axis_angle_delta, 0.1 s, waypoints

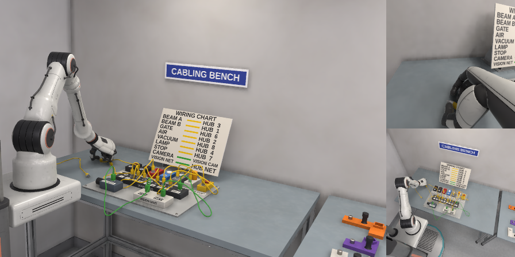R 707 280 5, 25 41 -88, 85 -53 0, 12, tips 24 43 155, 24 91 157, 9 61 105, -14 57 94, -30 55 84. Base. Camera -796 -1127 671, 85 48 -22, 50 -87 6

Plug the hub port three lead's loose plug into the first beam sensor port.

position: 0.0 0.0 0.0; rotation: 0.04 -0.26 -0.96 0.7; gripper: 1.2; thumb: 0.0 0.0 0.0; index: 0.0 -0.1 0.0; middle: 0.0 0.0 0.0; ring: 0.0 0.1 0.0; little: 0.0 0.0 0.0
base: 0.0 0.0 0.0
